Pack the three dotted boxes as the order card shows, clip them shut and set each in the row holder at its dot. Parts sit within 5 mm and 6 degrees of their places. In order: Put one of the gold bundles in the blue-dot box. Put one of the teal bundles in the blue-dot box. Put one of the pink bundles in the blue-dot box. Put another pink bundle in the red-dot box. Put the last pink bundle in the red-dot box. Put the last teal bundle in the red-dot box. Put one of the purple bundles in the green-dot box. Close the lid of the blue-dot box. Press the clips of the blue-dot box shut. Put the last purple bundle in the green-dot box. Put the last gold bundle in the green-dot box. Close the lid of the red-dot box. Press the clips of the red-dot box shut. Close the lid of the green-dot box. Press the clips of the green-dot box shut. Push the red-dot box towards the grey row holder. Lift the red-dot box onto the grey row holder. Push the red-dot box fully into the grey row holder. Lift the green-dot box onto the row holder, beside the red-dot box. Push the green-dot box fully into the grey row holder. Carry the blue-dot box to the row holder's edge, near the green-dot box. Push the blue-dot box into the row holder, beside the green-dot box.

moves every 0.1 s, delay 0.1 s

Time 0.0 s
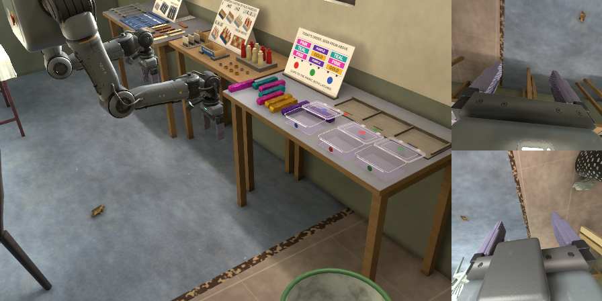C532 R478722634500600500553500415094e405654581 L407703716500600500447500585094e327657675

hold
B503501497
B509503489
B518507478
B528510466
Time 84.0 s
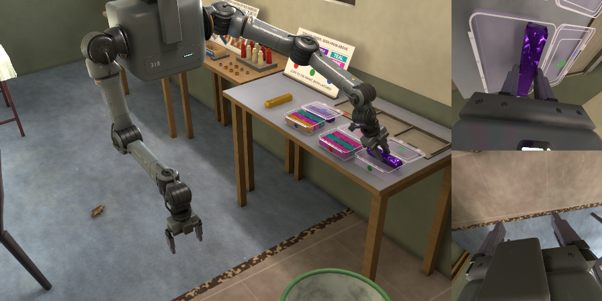C532 R452774535500600500415500447094e399707608 L642749618545589509575457549031e569653664

L501505500500500500505
hold
hold
L500500500
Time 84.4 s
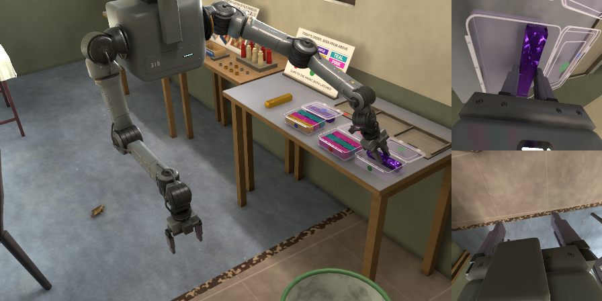C532 R452774535500600500415500447094e399707608 L643751618545589509575457549032e567655662

hold
hold
hold
L500497500
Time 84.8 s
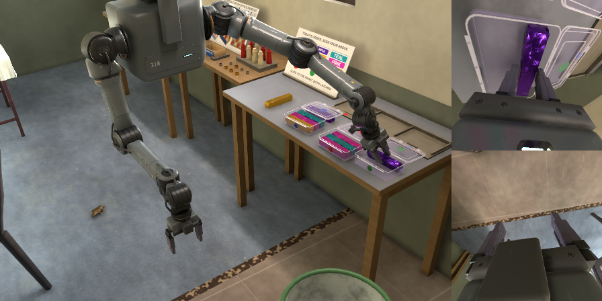C532 R452774535500600500415500447094e399707608 L643751618545589509575457549036e567655662

L501494501501499500500
L505494503
L507496505500500500500
L505496504
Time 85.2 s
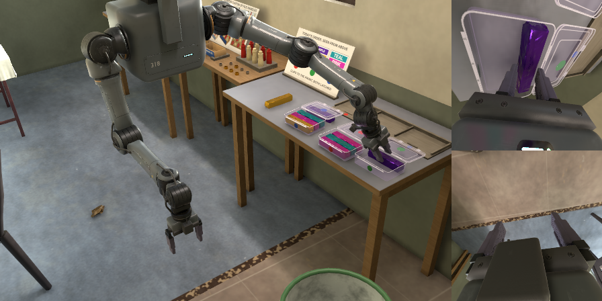C532 R452774535500600500415500447094e399707608 L644749619545589510575456550036e568654662

L502494502
L498489502
L496484505500500499464
L492480513500502499500
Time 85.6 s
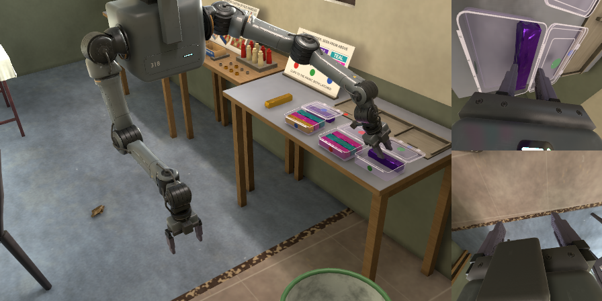C532 R452774535500600500415500447094e399707608 L644745620546588509575456549036e569652665

L488479520500505500500
L490486518501510499500
L493494512501515498500
L492498511501517497500
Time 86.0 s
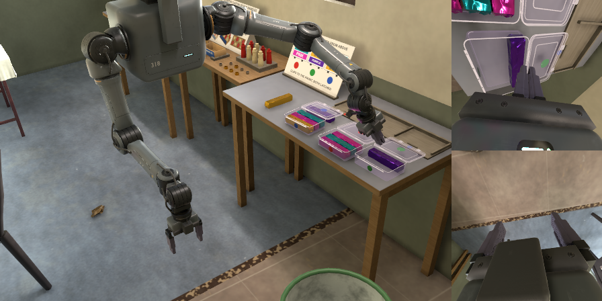C532 R452774536500600500415500447094e400707608 L640738627548587505579454540000e574646682

L491499515500518497500e500486540
L490499519500518497500
L490499520500517497500
L489499519501517497500
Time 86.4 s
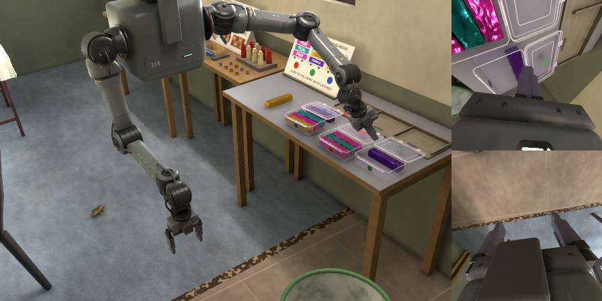C532 R452774536500600500415500447094e400707608 L637737634552585492585450518000e575641699

L488499518501518497500
L488499519500518497500
L489499520500518497500
L488499519500518498500
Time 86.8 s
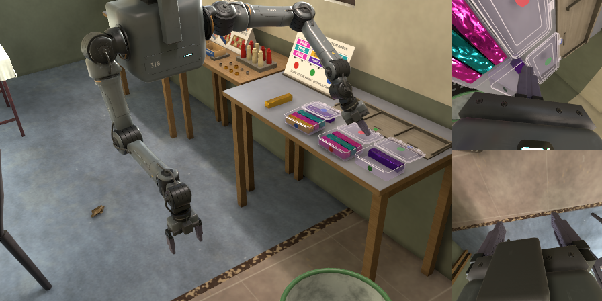C532 R452774535500600500415500447094e400707608 L632737643552582478584446495000e572636714

L488498518500517497500
L488498519500517497500
L488499520501518497500
L488499520501518497500
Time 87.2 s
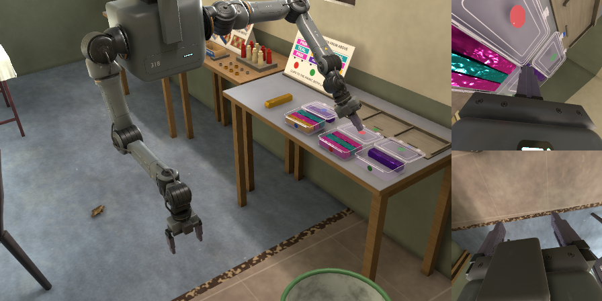C532 R452774535500600500415500447094e400707608 L627736652548581465577442473000e568630726

L487499519500518497500
L488498519500517497500
L488499519500517497500
L487499519500518497500
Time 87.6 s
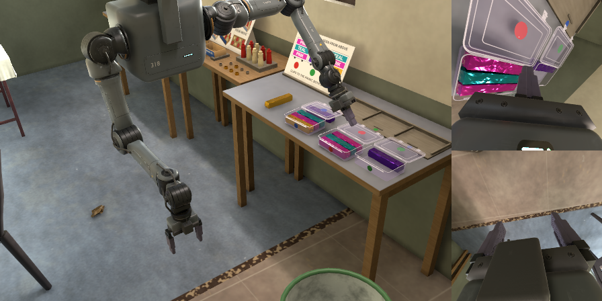C532 R452774535500600500415500447094e400707608 L622735660541579454564439453000e564625733

L487499520500518497500
L487499520500517497500
L487499520501517497500
L487499520501518497500e494494507
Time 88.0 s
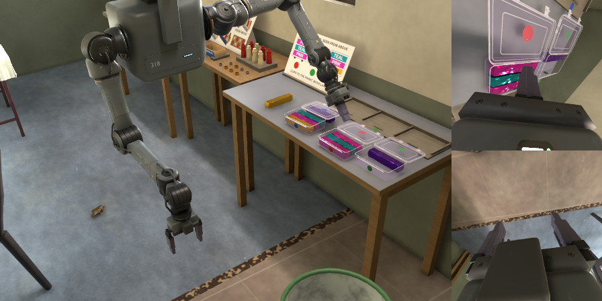C532 R452774536500600500415500447094e400707608 L616735669531577444546437438000e561621738

L487499520500518497500e493496508
L487498519500517497500
L488499518501515498500
L491500514501512499500
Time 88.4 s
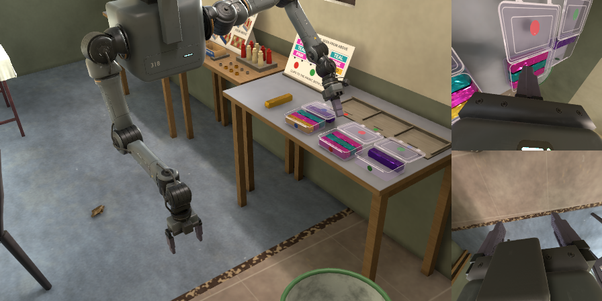C532 R452774536500600500415500447094e399707608 L611734678519576438525435428000e558618741

L494499509500508499500
L497500504500504499500
hold
L500500500
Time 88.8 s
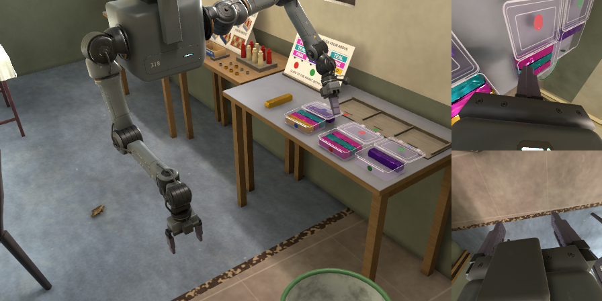C532 R452774536500600500415500447094e400707608 L609734682514576437516436425000e557617742

hold
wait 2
B500500504
B500500515
B500500531
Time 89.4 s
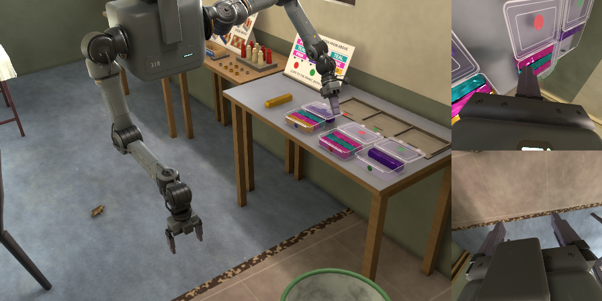C532 R452774535500600500415500447094e400707608 L609734682514576437517436425000e557617742

B500500547
B500500558
B500500565
B500500568
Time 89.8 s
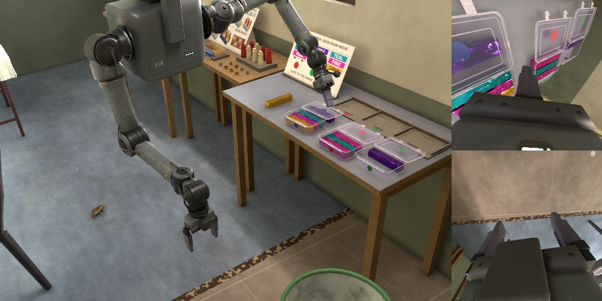C532 R469774539500600500423500436094e407707604 L605734705522577440527436428000e546617757

B500500567
B500500562
B500500552
B500500539
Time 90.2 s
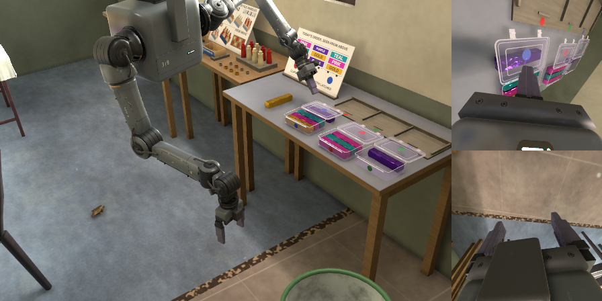C532 R494774549500600500437500422094e420707600 L593734739534576445540436435000e525617778

B500500523
hold
hold
L502504500499500499500 B500500500
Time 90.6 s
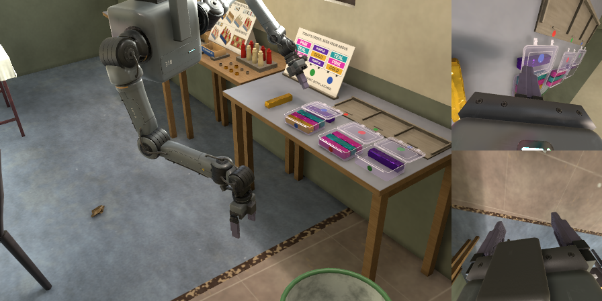C532 R503774554500600500444500417094e425707599 L587734751539576448546436439000e515617785

L504509500497500498500
L506516501495500496500
L508521500493500495500
L507518500494500495500
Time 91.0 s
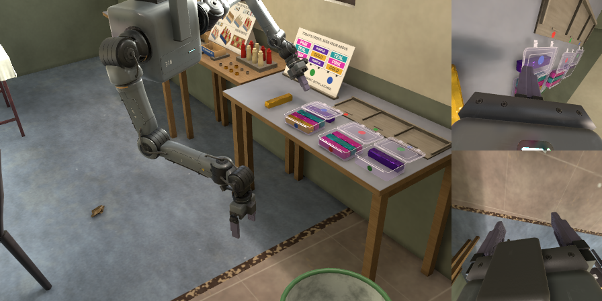C532 R503774554500600500444500417094e425707599 L588738751541573445543432441000e519621783

L504512500496500496500
hold
hold
L501500500
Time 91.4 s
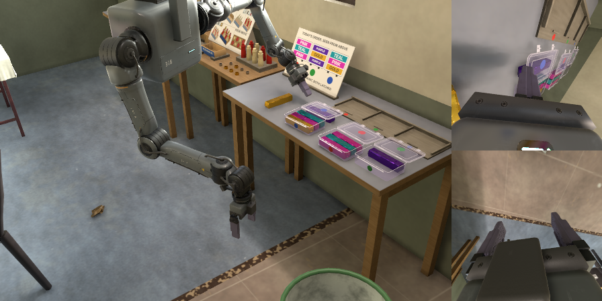C532 R503774554500600500444500417094e425707599 L590744751544567440540426446000e525629780

hold
L500501499
L502507497
L505515494
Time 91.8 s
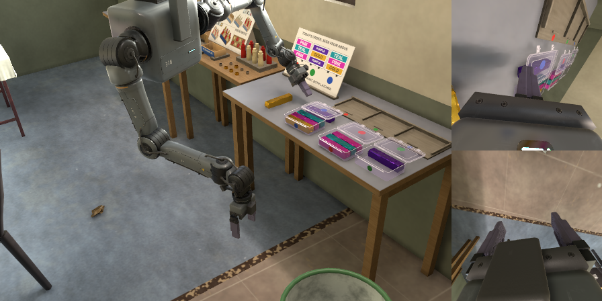C532 R503774554500600500444500417094e425707599 L591744751544567440540426446000e525629780

L508521490
L509524489
L508520489
L508510490
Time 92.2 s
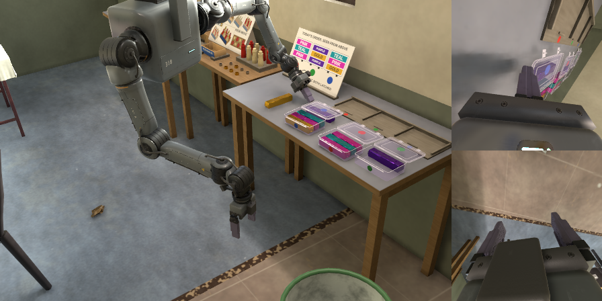C532 R503774554500600500444500417094e425707599 L593752747544567440540426446000e530638774

L505491495
L500474497
L494466496
L489466491
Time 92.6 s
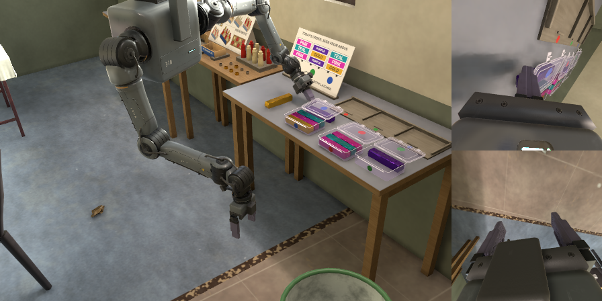C532 R503774554500600500444500417094e425707599 L595750744544567440540426446000e529635776

L484470486
L479475482
L475481479
L474487477500500501500
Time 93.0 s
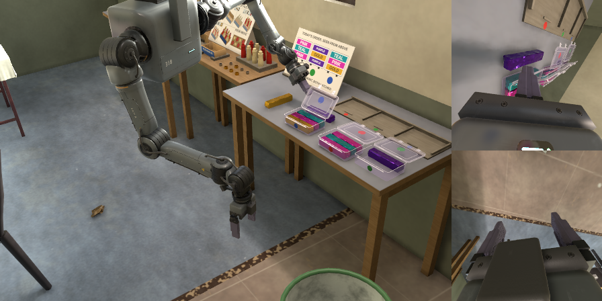C532 R503774554500600500444500417094e425707599 L588736739545567441540426446000e519622783

L476494476503500504500
L479499476508501507500
L483504476511501509500
L486507476513500511500
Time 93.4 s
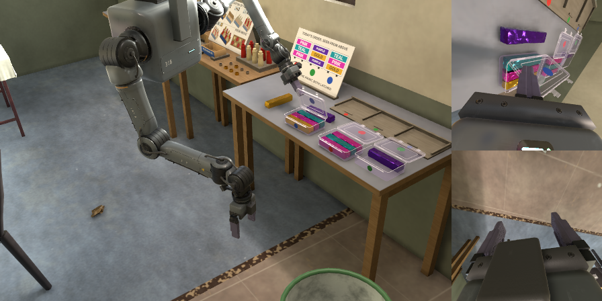C532 R503774554500600500444500417094e425707599 L577733729541573445544432442000e514616785

L489508476514500512500
L491508476514500512540
L492508474514500512540
L491507470514500512540
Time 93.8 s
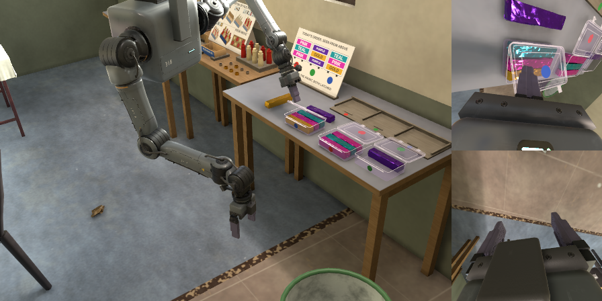C532 R503774554500600500444500417094e425707599 L571736719528588462553453429000e518618783

L490506467515500512540
L489505465515500512540
L490505466514500511540
L491505468513500511535
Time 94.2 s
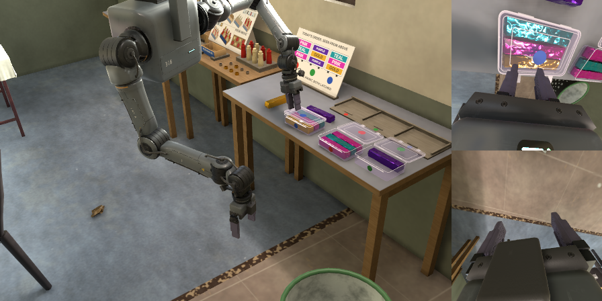C532 R503774554500600500444500417094e425707599 L566739705512598483558479422042e532630774

L493504476511500509500
L495502484507500506500
L497501492504500503500
hold
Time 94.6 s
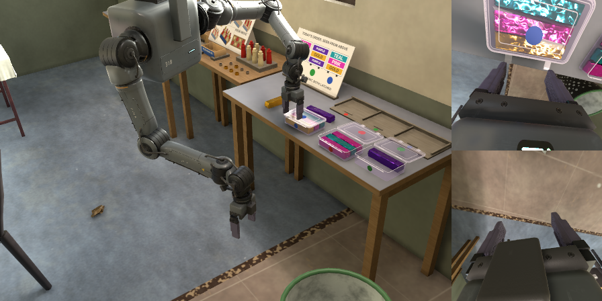C532 R503774553500600500444500417094e425707599 L563740695501600498559498420077e544640760

hold
hold
L500505500
L499510499
